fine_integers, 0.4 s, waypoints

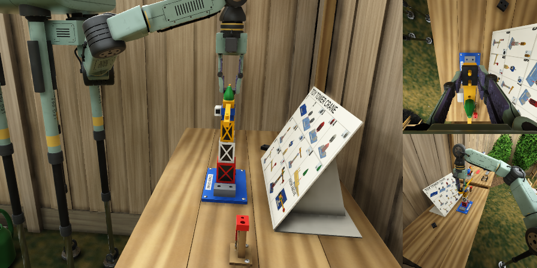R 755 -134 1018, 0 0 -100, 98 20 0, 31. Base. Camera 945 -1039 1173, -28 91 -31, 96 29 1
75451,-13425,101826,-19909,-24298,-5,3148,0,0,0

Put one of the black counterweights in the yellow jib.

75451,-13428,101837,-20013,-24209,-19,4366,-20,-42,0
